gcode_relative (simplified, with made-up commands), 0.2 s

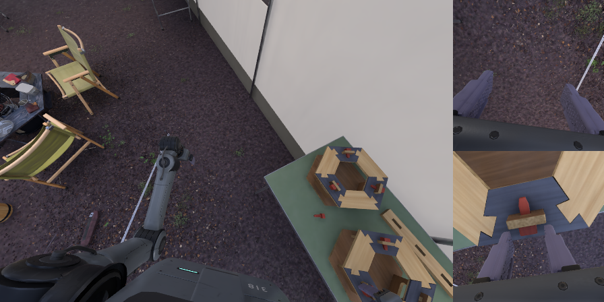R 19 -568 939, -1 0 -100, -85 -53 0, 44. L 410 285 876, 0 0 -100, 0 100 0, 94. Base. Camera 214 11 1656, 35 7 -93, 19 -98 0

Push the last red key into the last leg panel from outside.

T1 G91 G1 X15.7 Y4.4 Z24.9 A-1.4 B-0.3 C-1.9 S49.8
